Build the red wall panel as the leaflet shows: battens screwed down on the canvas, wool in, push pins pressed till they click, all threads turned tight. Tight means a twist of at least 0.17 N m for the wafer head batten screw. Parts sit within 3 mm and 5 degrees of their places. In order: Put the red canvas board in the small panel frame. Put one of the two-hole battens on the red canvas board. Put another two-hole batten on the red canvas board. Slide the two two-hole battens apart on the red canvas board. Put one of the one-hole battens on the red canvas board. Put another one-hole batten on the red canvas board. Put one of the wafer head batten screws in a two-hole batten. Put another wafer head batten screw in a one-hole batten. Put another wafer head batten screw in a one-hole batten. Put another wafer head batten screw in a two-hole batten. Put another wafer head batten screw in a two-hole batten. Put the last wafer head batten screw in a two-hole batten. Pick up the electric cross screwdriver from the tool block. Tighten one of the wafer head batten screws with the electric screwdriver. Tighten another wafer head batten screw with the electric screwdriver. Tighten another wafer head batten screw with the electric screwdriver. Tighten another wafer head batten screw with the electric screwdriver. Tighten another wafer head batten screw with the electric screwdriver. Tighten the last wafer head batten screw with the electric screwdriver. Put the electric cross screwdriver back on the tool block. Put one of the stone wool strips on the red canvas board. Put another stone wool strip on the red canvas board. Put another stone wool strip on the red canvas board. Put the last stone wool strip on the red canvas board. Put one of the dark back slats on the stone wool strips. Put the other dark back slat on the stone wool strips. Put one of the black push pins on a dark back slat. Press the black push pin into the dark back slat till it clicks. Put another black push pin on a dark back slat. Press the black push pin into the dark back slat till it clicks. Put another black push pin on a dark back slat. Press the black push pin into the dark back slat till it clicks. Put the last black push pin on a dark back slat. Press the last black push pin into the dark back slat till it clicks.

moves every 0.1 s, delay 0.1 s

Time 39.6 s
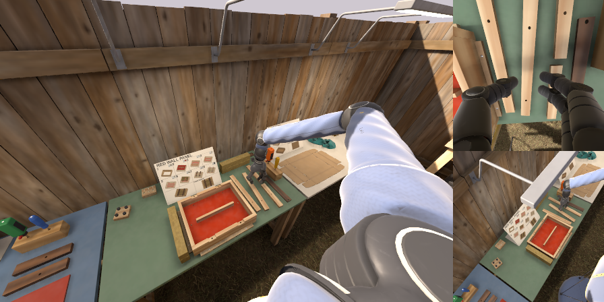C537 R553706431500600500594500535040t500468677i515531678m485531679e624559374

R500503498
hold
hold
hold
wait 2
R498497498
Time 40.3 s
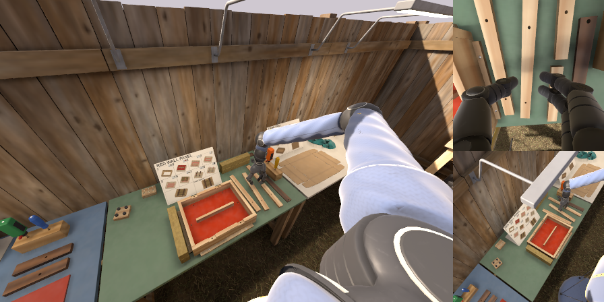C537 R553707431500600500594500535040t500468677i515531678m485531679e624560375

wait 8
R500498498
hold
hold
R500498499
hold
hold
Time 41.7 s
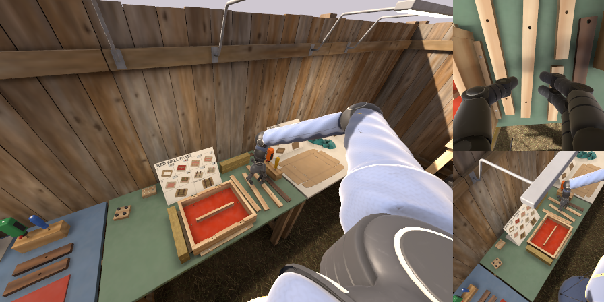C537 R553707431500600500594500535040t500468677i515531678m485531679e624560375

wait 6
R499505499t500495500i500505500m500505500
R498514499500499500500
R498523498
R498528498
R499527499
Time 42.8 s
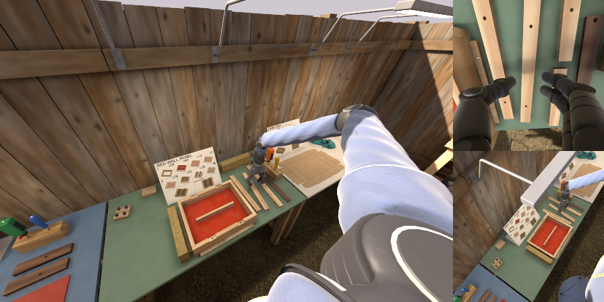C537 R552717431500600500594500535050t500463677i515535678m485535679e620564377

R499522498
R499517498
R500512498
R500507499
R500504499
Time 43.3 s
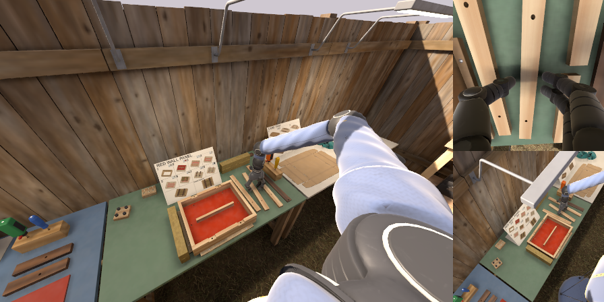C537 R552726431500600500594500535050t500463677i515536678m485536679e617569378

R500501499
hold
R499499498m500500499
hold
hold
R500500499
